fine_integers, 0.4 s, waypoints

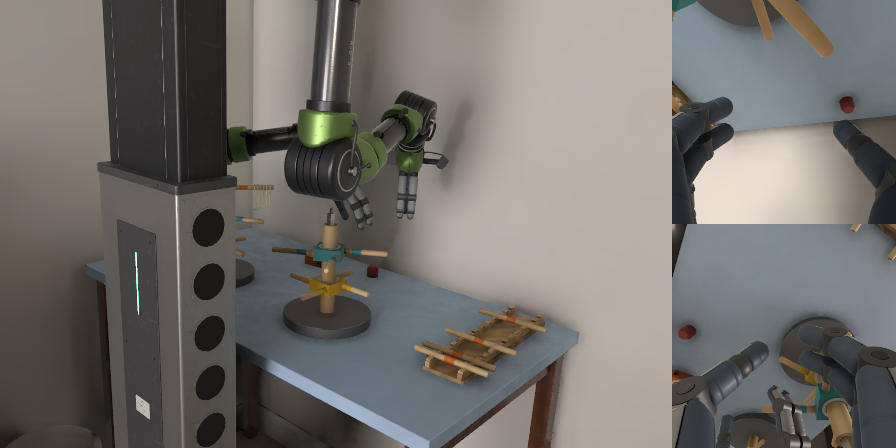R 422 -119 253, 0 1 -100, -80 -61 -1, 24, tips 0 -21 145, 12 20 147, -12 20 147. L 394 8 212, 32 -19 -93, 36 93 -7, 81, tips 0 50 146, 12 -49 147, -12 -49 147. Base. Camera -699 -926 582, 72 65 -26, 68 -73 4
42161,-11890,25267,-28020,13872,40,2377,0,-2122,14536,1152,1959,14678,-1152,1971,14651,39423,847,21196,4903,27306,-1923,8128,0,4970,14567,1151,-4850,14671,-1152,-4886,14661,0,0,0

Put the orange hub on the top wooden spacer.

42199,-11951,25238,-28020,13871,42,2406,0,-2146,14543,1151,1923,14695,-1151,1897,14650,50989,10403,11255,1187,27241,-42,8200,0,5056,14555,1152,-4889,14670,-1151,-4924,14659,-6,5,0
